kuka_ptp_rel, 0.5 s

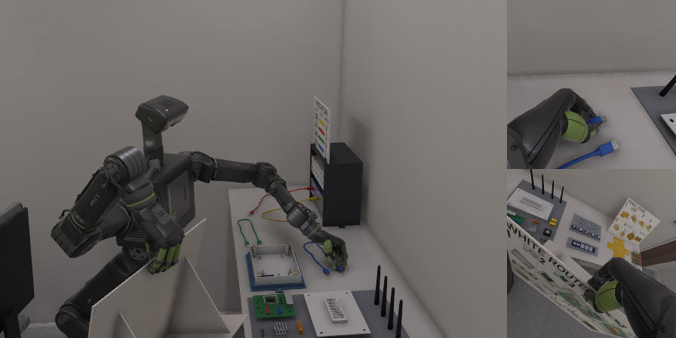R joints 159 77 -114 66 90 -115 -13, 321 -591 374, -27 1 -96, 96 0 -27, 0, tips 15 37 124, 20 49 125, 4 49 123, -12 46 121, -28 48 109. L joints 71 42 -91 95 27 -49 122, 615 139 13, 32 -53 -79, -85 -52 1, 0, tips 17 -37 124, 17 -59 125, 6 -44 66, -9 -40 58, -21 -40 53. Torso joints 348. Base. Camera 789 -1472 905, -27 91 -32, 96 28 -2

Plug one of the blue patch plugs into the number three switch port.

R: PTP_REL {A1 0.08, A2 0.03, A3 0.03, A4 -0.01, A5 -0.04, A6 -0.07, A7 -0.04}
L: PTP_REL {A1 2.66, A2 0.56, A3 -1.32, A4 1.29, A5 1.89, A6 -0.75, A7 0.09}
L: SET_thumb({thumb_x -1.3, thumb_y 14.4, thumb_z 8.9})
L: SET_index({index_x -2.2, index_y -13.2, index_z 8.5})
L: SET_middle({middle_x 0.1, middle_y -1.1, middle_z -2.5})
L: SET_ring({ring_x -0.9, ring_y -0.7, ring_z -0.5})
L: SET_little({little_x -0.4, little_y -0.7, little_z -1.0})
